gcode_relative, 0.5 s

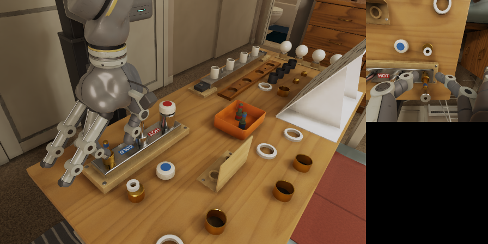R 610 -345 126, 0 -5 -100, 4 -100 5, 37, tips 0 -31 176, 30 124 157, 0 29 178, -30 124 157. Base. Camera 955 -540 468, -53 61 -60, 73 68 4

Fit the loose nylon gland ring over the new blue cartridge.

G91 G1 X39.5 Y-1.0 Z-37.4 A0.2 B0.0 C0.3 S38.0
M100 (index) 0.0 0.7 -1.1
